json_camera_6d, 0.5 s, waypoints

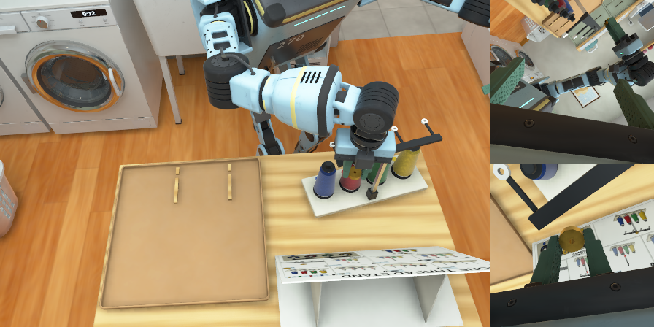R 242 19 883, 5 57 82, 99 7 -11, 28. L 569 -170 906, -89 38 27, -23 14 -96, 110. Base. Camera 1008, -6 -56 -83
{"right": {"position": [0.242, 0.019, 0.883], "rotation": [0.120, -0.821, 0.558, 0.992, 0.073, -0.107], "gripper": 0.028}, "left": {"position": [0.569, -0.170, 0.906], "rotation": [0.399, 0.916, 0.040, -0.228, 0.142, -0.963], "gripper": 0.110}, "base": [0.000, 0.000, 0.000]}

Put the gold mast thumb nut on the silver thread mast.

{"right": {"position": [0.296, -0.023, 0.872], "rotation": [-0.331, -0.766, 0.551, 0.943, -0.296, 0.155], "gripper": 0.000}, "left": {"position": [0.569, -0.170, 0.906], "rotation": [0.399, 0.916, 0.041, -0.227, 0.142, -0.963], "gripper": 0.110}, "base": [0.000, 0.000, 0.000]}
